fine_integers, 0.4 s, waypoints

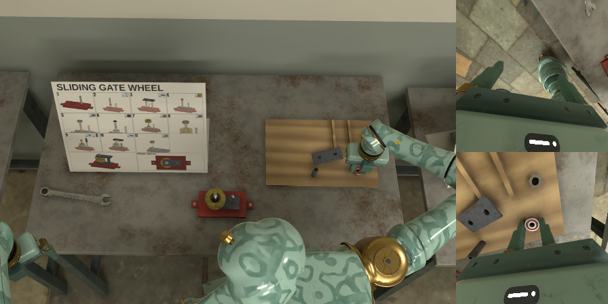R 393 -418 866, 0 1 -100, -43 -90 -1, 28. L 319 485 1142, 0 0 -100, 23 -97 0, 110. Base. Camera -62 150 2222, 42 -14 -90, -33 -95 0
39274,-41828,86570,-30579,6906,-39,2828,31879,48538,114171,-31196,-3667,0,11000,0,0,0

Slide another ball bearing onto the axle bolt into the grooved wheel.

39330,-41117,93127,-30656,6511,-88,0,31881,48560,114159,-31197,-3667,-5,11000,10,20,2
